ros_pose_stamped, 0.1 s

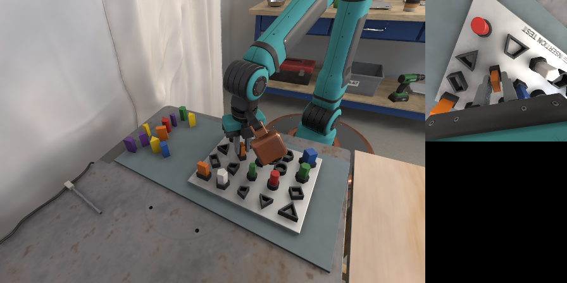R 598 -109 791, 0 -1 -100, -78 63 0, 21. Camera 1021 135 1244, -58 -49 -65, -61 79 -6
pose: {position: {x: 0.5984, y: -0.1091, z: 0.7905}, orientation: {x: 0.431, y: -0.902, z: 0.003, w: 0.001}}
gripper: {position: 0.0212}

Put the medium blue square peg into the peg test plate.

pose: {position: {x: 0.5986, y: -0.1102, z: 0.8023}, orientation: {x: 0.431, y: -0.902, z: 0.003, w: 0.001}}
gripper: {position: 0.0262}
